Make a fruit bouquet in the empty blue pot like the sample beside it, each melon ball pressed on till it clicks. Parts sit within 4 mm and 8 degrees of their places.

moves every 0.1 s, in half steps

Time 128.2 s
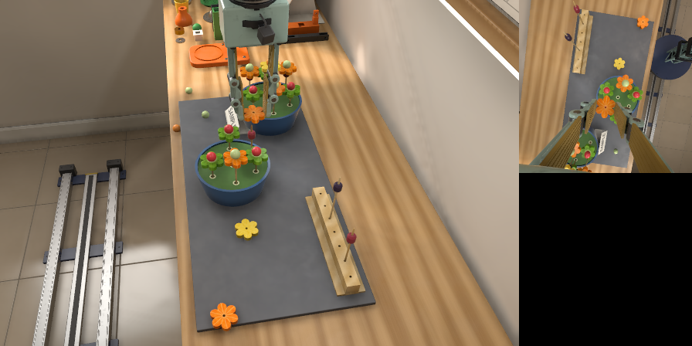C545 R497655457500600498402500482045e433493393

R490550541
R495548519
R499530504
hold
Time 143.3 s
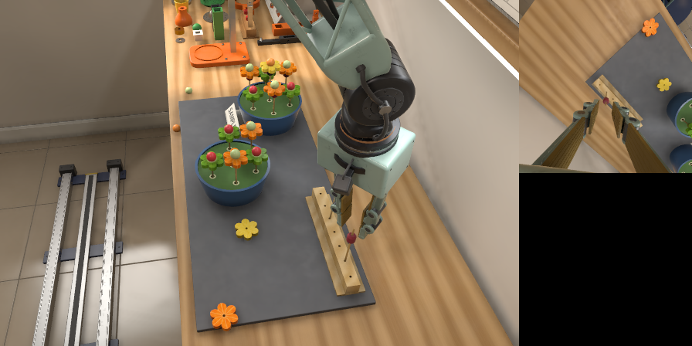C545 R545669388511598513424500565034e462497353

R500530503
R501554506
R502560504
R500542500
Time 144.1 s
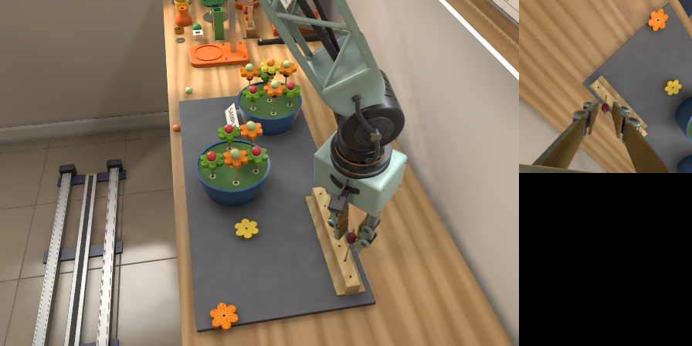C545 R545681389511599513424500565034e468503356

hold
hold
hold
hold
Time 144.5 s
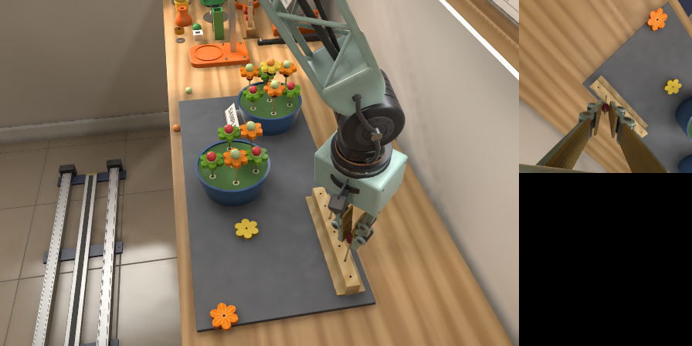C545 R545680389511599513424500565017e468503356

hold
hold
R500502500500500500497
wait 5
R500478500
R499450502
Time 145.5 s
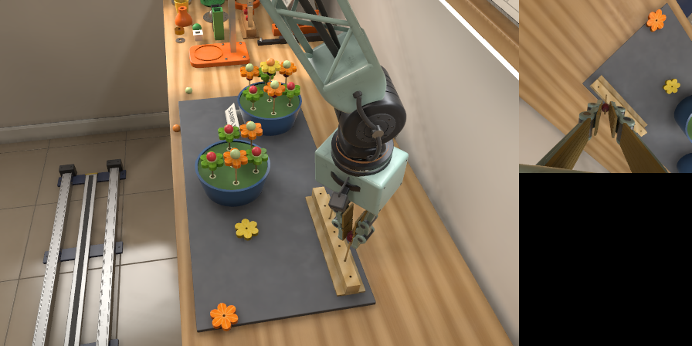C545 R545678389511599513424500565017e467502356

R495412503500498500500
R490388510500496500500
R470386527500488500500
R450400547499482502500
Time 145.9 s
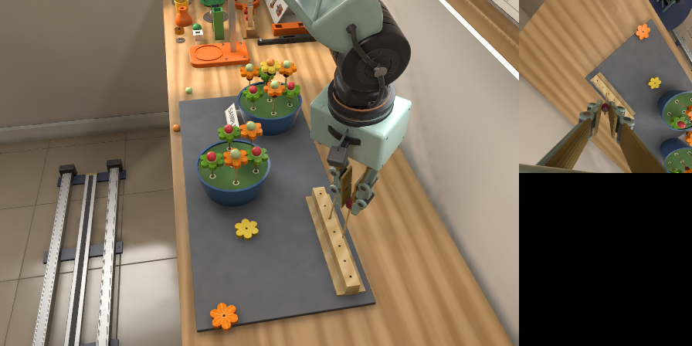C545 R541655393511598514420501561017e454490353

R432428566499476502500
R420448574500472503500
R413464579500470503500
R412472581500470503500
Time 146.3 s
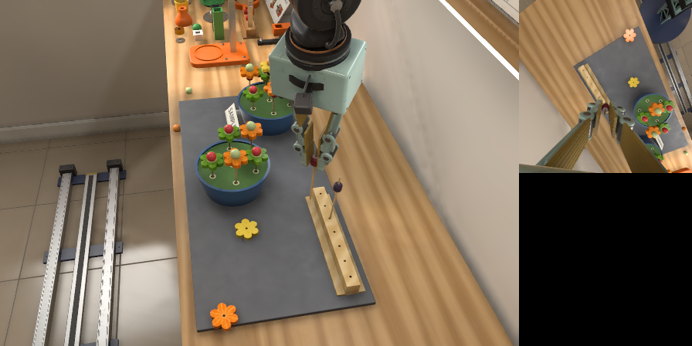C545 R524644409509598515410502544017e439482357

R411474582502470504500
R409474581502468504500
R411474582502468504500
R409474581502468504500
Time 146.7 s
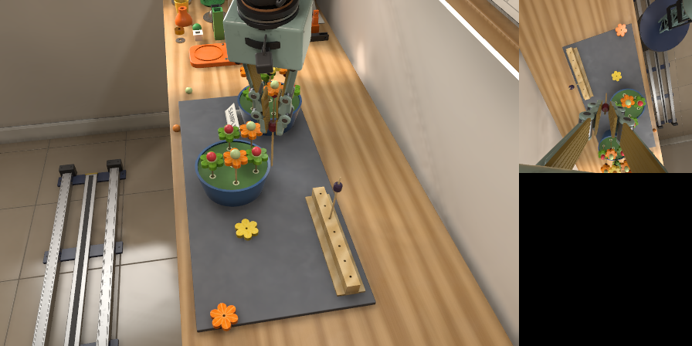C545 R505638426505599516403502523017e427478363

R409476581502468504500
R409480581502468504500
R409492584502470504500
R412508581502470504500
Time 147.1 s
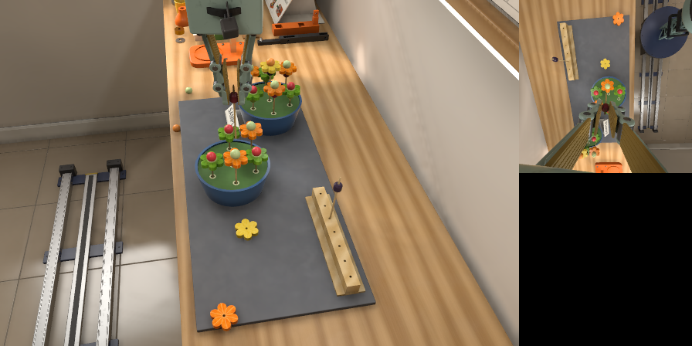C545 R486635443502599516400502500017e417475369

R417536574505470504500
R427566565505474504500
R451598545502482504500
R471612526502490504500
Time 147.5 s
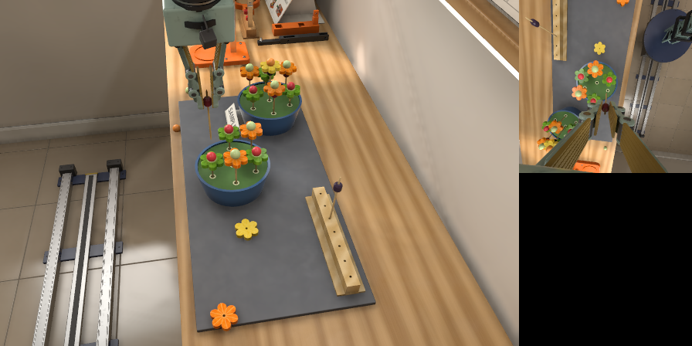C545 R472651455498599515401501484017e417480381

R488598511
R496568502
R497532497
hold
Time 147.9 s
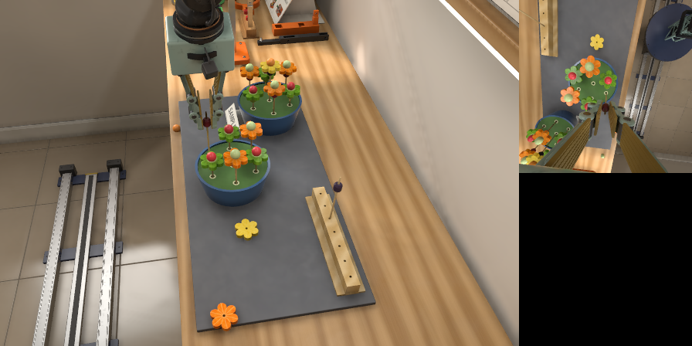C545 R471663456497599517401500483017e424486389

hold
hold
R502504504
R501508506
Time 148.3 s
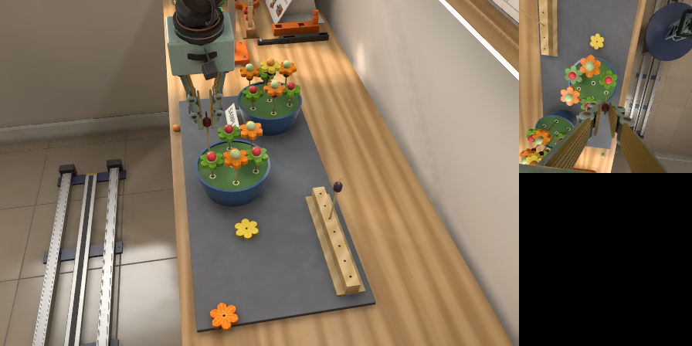C545 R471663456497598517401500484017e424487389

R501510506
R500512503
R500516500
R501526498
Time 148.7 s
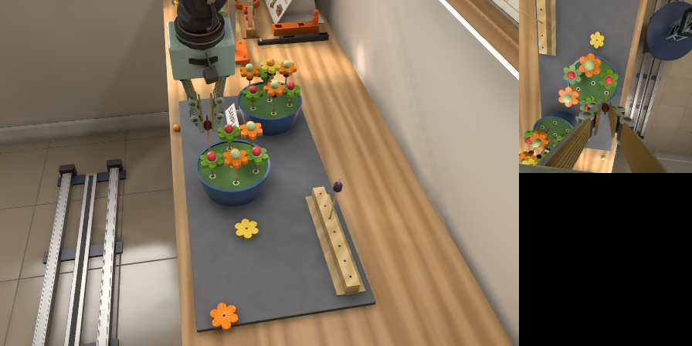C545 R472667457497599517401500483017e426488391

R500534497
R498542496
R498538496
R498528496
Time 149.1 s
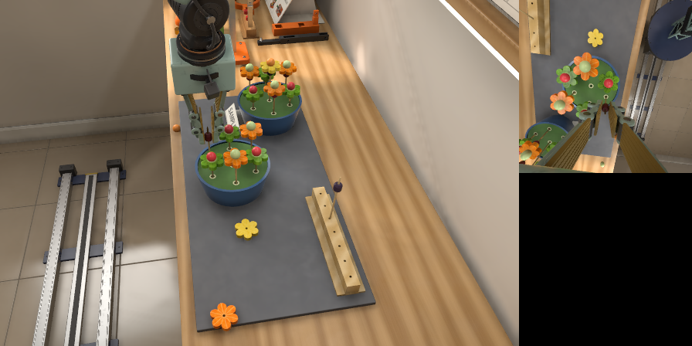C545 R471675456497599517401500484017e430492394

R500514497
hold
hold
R500502500500500500516
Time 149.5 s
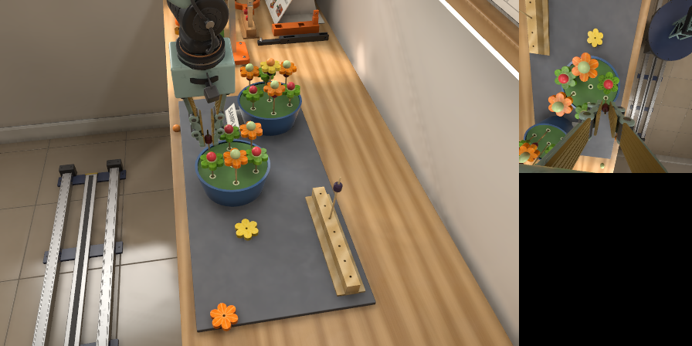C545 R471676456497598517401500483017e430493395

hold
hold
hold
R500492500
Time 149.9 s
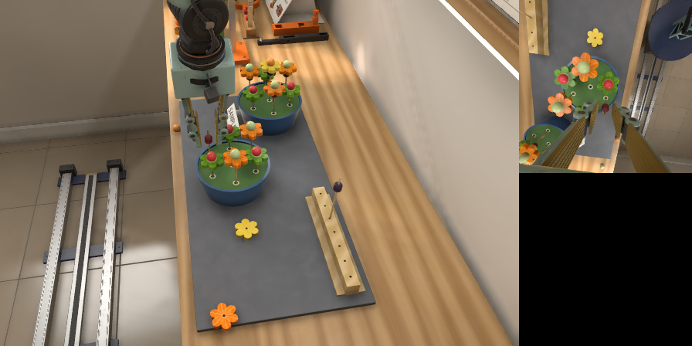C545 R471676456497598517401500483034e430493395

R500454500
R500418500
R500432497
R500478500
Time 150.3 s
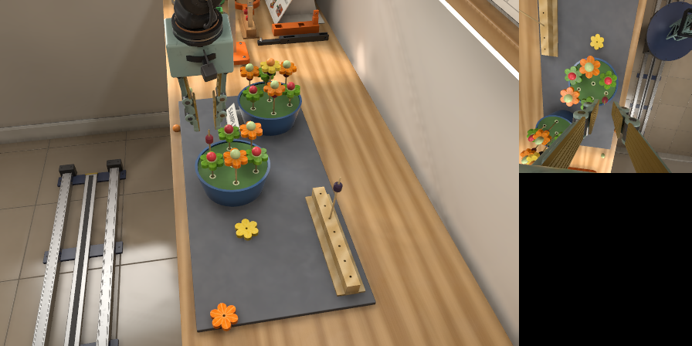C545 R471663455498598518401500483034e425486389

hold
hold
R501480496
R502460491
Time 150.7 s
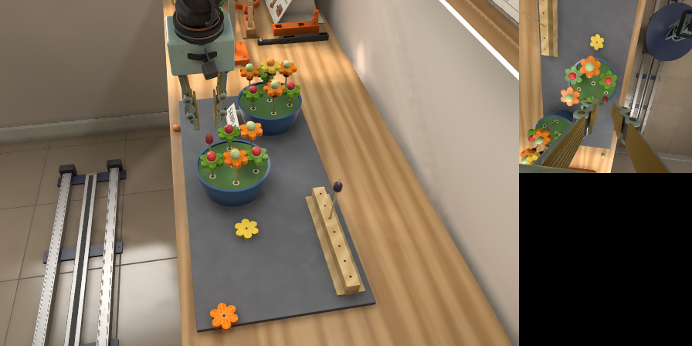C545 R472661455497598517401500483033e424486388

R503444471498498499500
R509452448496498499532
R513480420496498499500
R513510400494496501500
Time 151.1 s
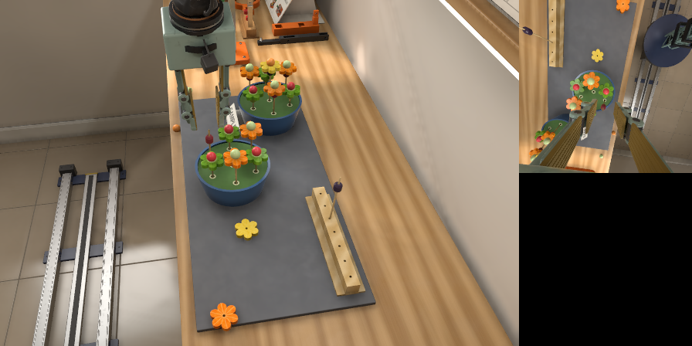C545 R473653445498599516402501482044e420480379

R514532393493496499500
R515542392493498499500
R513548392490498500500
R514548393490496500500
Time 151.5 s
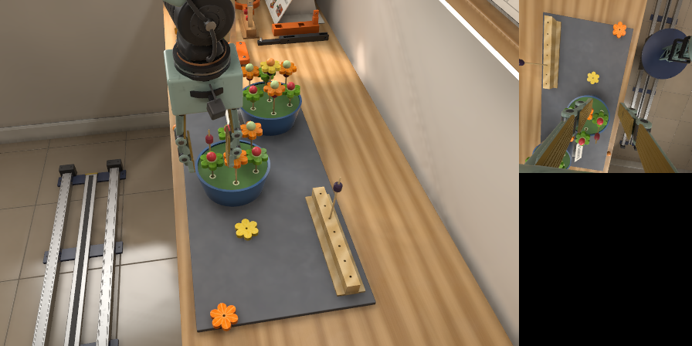C545 R476661422497599513402500480066e426479371

R514548393491496498500
R514548390490498497500
R513548392490498497500
R514548393490496497500
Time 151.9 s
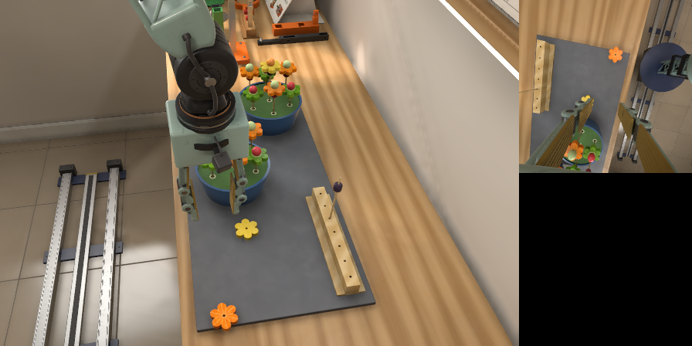C545 R479672396498600508403500477066e434482364

R514548393488496498500
R514548393488498498500
R513552395490498497500
R512562399491496498500
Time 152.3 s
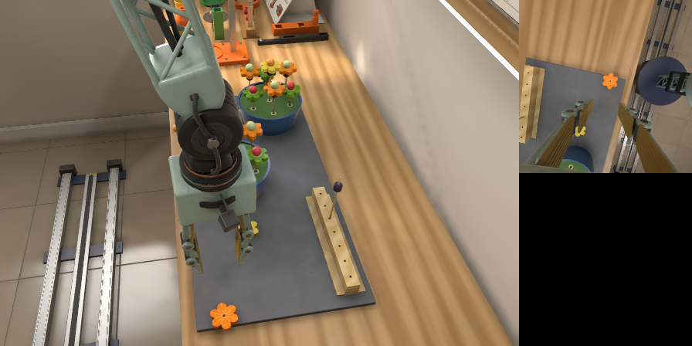C545 R483683374499600504403500475066e446486357

R511580416491498498500
R507592434491498498500
R503582461
R499560482
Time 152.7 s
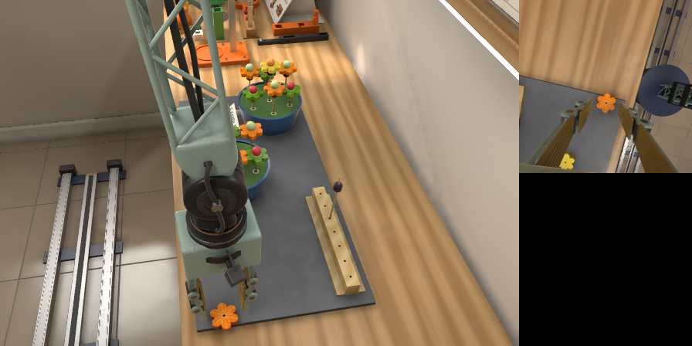C545 R484700362499600501404499474066e463498354

R499532494
hold
hold
hold
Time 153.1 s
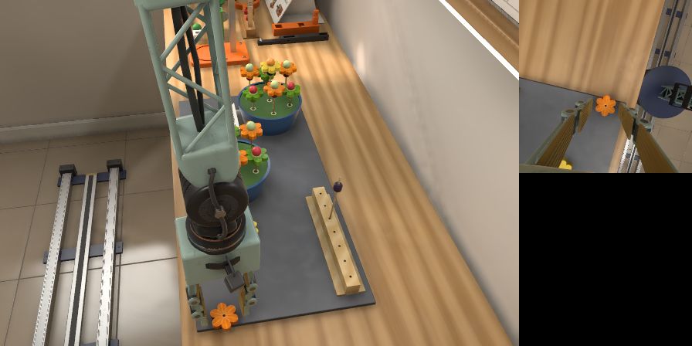C545 R484702362500600500404500474066e466501355

R500514500
R497526500
R500522500
hold
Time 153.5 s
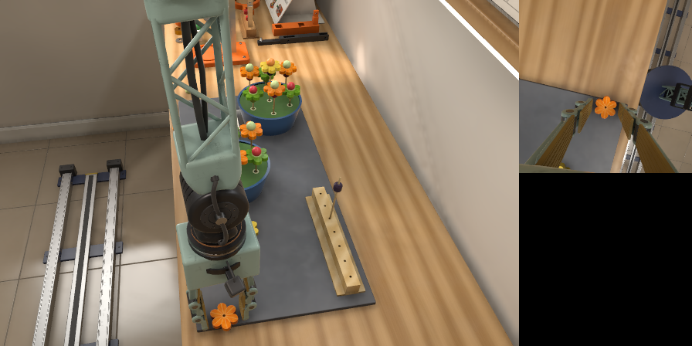C545 R484706362500600500404500474066e469504357

hold
R500500500500500500479
hold
hold
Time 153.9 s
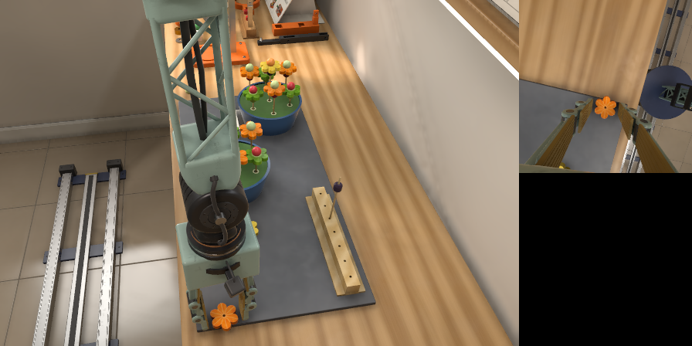C545 R484706362500600500404500474065e469504357

hold
hold
hold
hold
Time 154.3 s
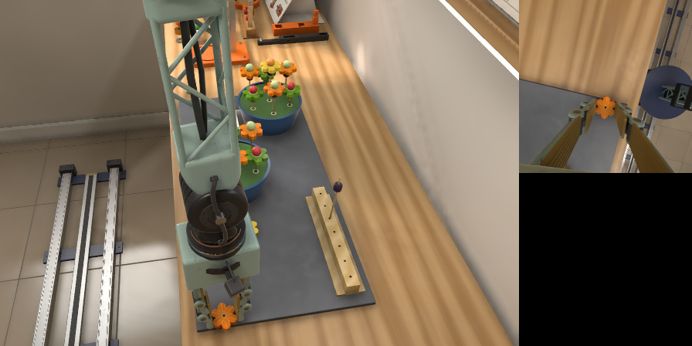C545 R484706362500600500404500474046e469504357

hold
R500476503
R498448509
R495416529
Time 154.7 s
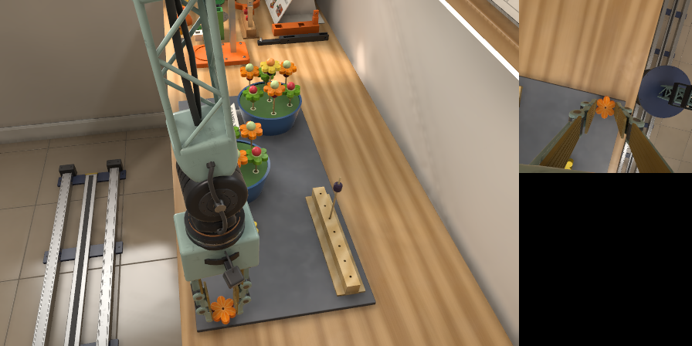C545 R484698363500600500404500474045e464500356

R493402553500502500500
R490402579
R488414598500502500500
R487432615499504502500
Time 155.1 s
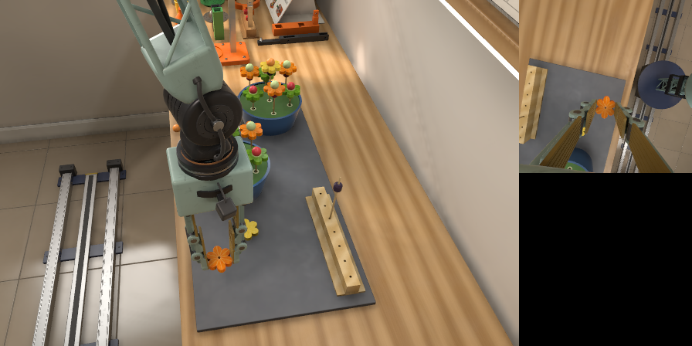C545 R481679381501600499403501475045e443485360

R485442621502504501500
R486450625503504503500
R484452626
R484452628503504503500
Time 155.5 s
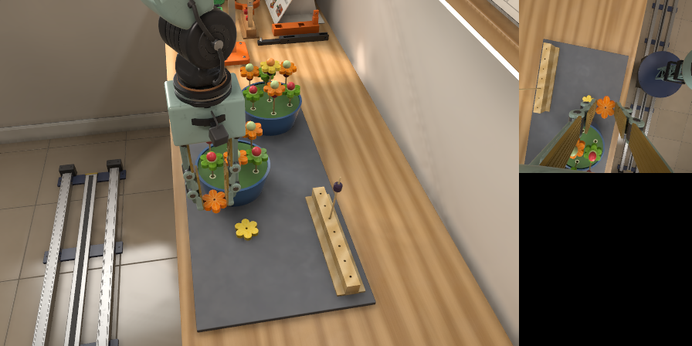C545 R479669404501600498403500478045e430482371

R484452628
R484452626504504501500
R484454628506504502500
R484458628506504502500
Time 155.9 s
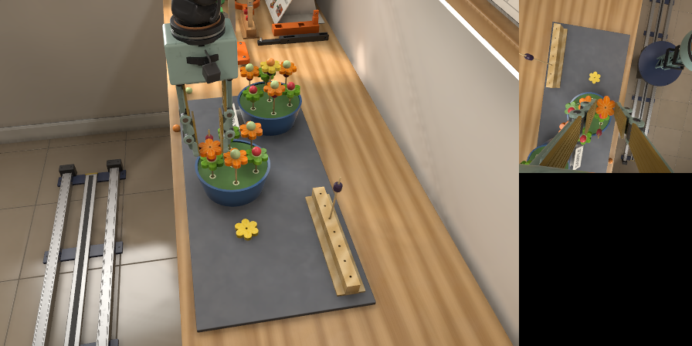C545 R475657434501600498402500481045e422481381

R485470627
R486500610504502501500
R490528589504502501500
R493550553
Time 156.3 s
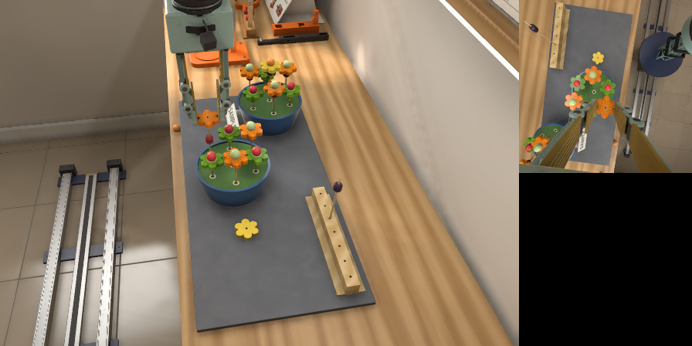C545 R472658455500600498401500483045e420487393

R497550523
R499534507
hold
hold
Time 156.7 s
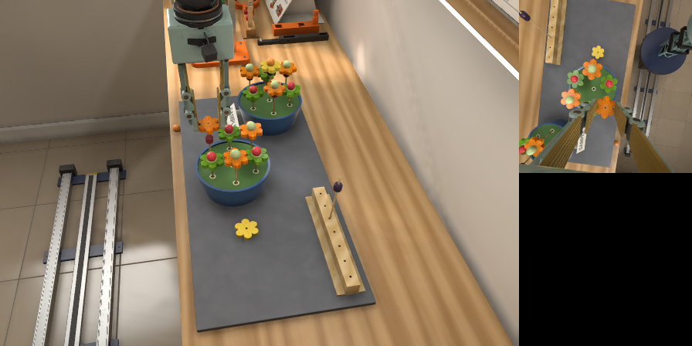C545 R472664456500600499402500483045e423490397

hold
R499508502
R500514500
R500520500500502500500
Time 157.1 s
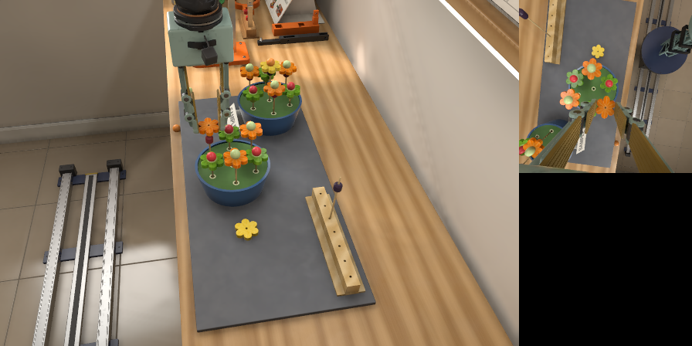C545 R472666456500600500401500483045e423491397

R500520500
R499524502
R500524500
R500516500
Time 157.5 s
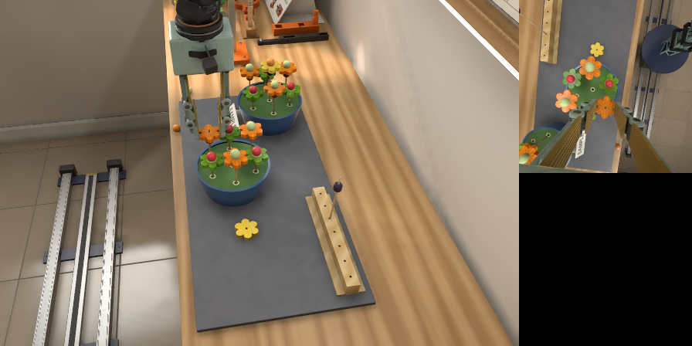C545 R472671457500600500401500484045e425493400

hold
hold
R500502500500500500517
hold
hold
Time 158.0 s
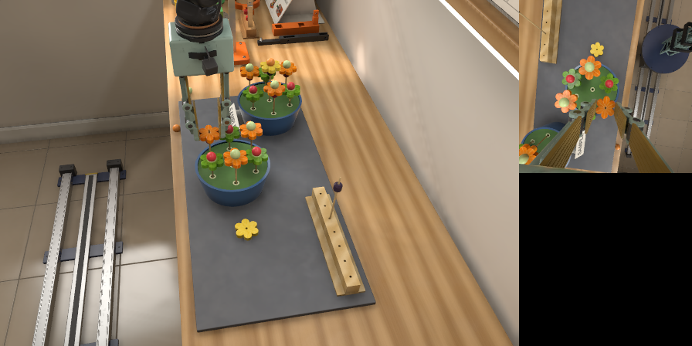C545 R472671457500600500401500484045e426494400

hold
hold
hold
R500484500
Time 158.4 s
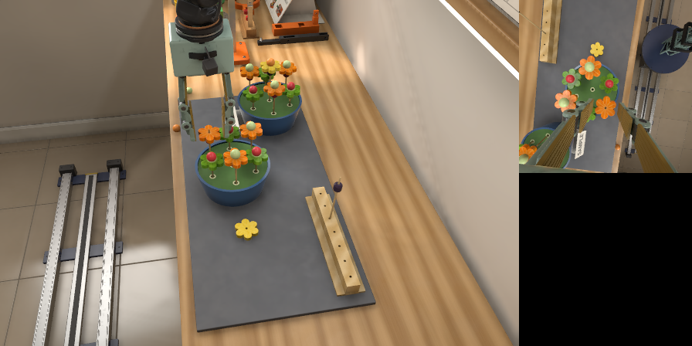C545 R472671457500600500401500484062e426494400

R500458500
R500454500
R500476500
hold
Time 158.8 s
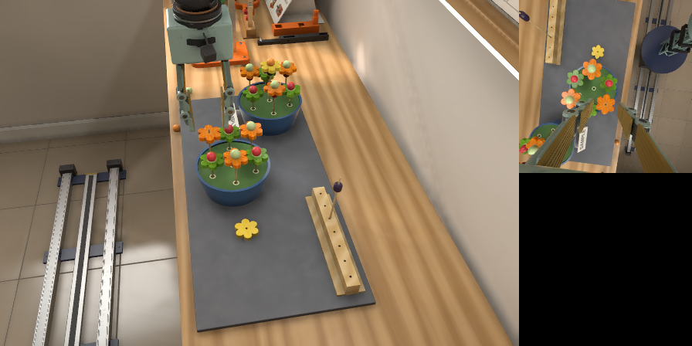C545 R472664457500600500401500484062e423490397

R500502500
hold
R500490503
R498476509
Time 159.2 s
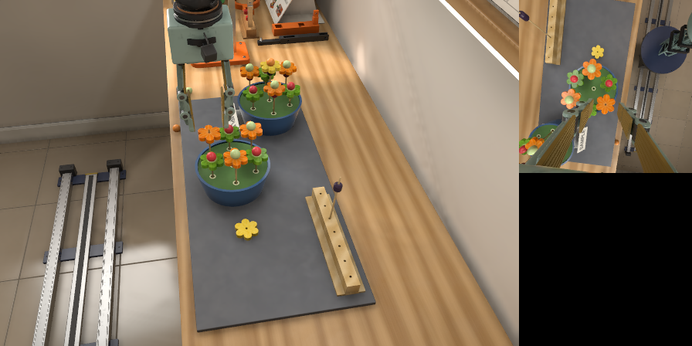C545 R472663457500600500401500484062e423490397

R491474527
R485488554
R478510582500502500468
R474530602
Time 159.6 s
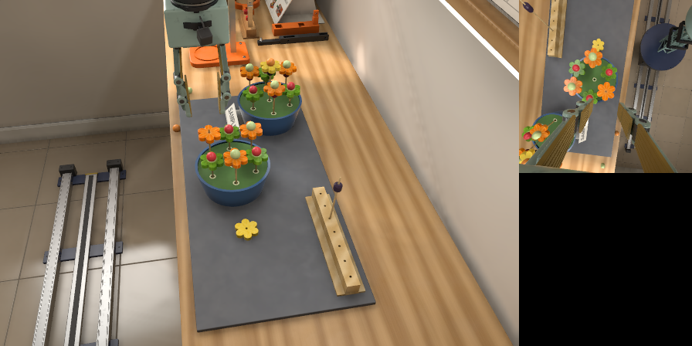C545 R469660467500600500401500484062e420492401

R469542611500502500500
R468544616502504501500
R468544616
R469544611504502498500
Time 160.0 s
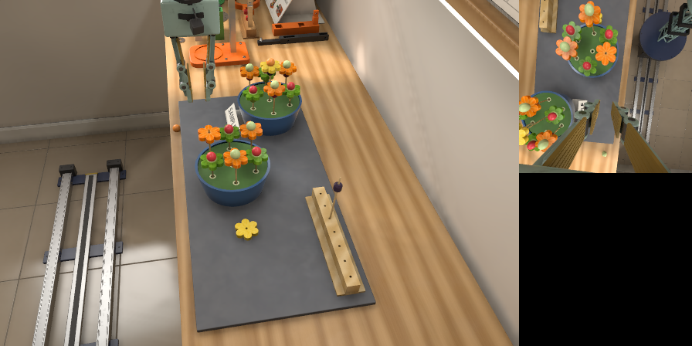C545 R463669492499600498401499486030e419504419

R468544613504502498500
R468544616506504499500
R471544615
R471544613506502499500
